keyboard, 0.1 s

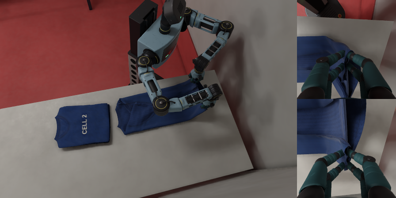R 432 1208 459, 8 100 3, 97 -9 24, 0, tips 18 -10 131, 19 6 131, -19 7 132, -19 -9 131. L 379 1208 641, 8 100 3, 97 -9 24, 0, tips 18 2 130, 19 -9 132, -19 -9 132, -19 7 132. Base. Camera 1362, 5 93 38, 100 -5 0

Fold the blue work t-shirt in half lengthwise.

R> d2 w1 L> d1 w1 B -4 -5 0.0
